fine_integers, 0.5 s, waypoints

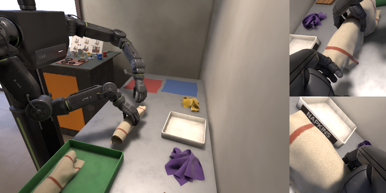R 528 -9 874, 4 0 -100, 100 0 4, 45, tips 16 9 105, 17 70 106, 2 65 108, -11 64 102, -23 61 92. L 499 155 913, -26 0 -96, -69 70 19, 32, tips 13 -17 104, 18 -61 105, 3 -62 105, -10 -62 102, -23 -64 92. Base. Camera 755 -643 1383, -22 85 -48, 97 26 3
52784,-904,87362,22062,22016,396,4527,1636,941,10451,1707,7006,10579,232,6451,10810,-1072,6449,10183,-2347,6091,9165,49870,15531,91257,11184,-26674,-1491,3193,1253,-1720,10446,1786,-6136,10500,307,-6210,10533,-1025,-6206,10180,-2315,-6391,9178,0,0,0

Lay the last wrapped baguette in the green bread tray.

52792,-916,87315,22060,22014,395,3101,1435,3497,9960,1706,6388,10576,411,4444,10290,-1078,6197,10192,-2353,5888,9166,49863,15470,91285,11186,-26676,-1496,3275,1219,-1650,10457,1792,-6192,10521,298,-6191,10542,-1022,-6212,10177,-2377,-6385,9159,-9,-43,-1
